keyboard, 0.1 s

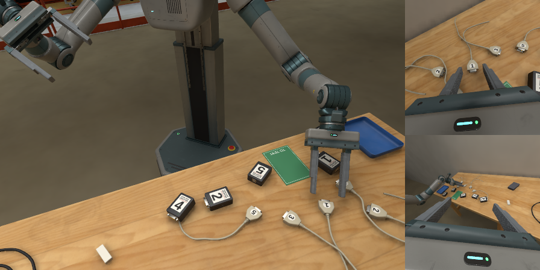R -370 265 641, 77 47 -42, -61 38 -69, 128. L 299 603 435, -15 71 -69, -98 0 20, 62. Camera 645, -5 65 75, 100 7 0

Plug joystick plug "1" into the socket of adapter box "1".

L> a1 f5 s5
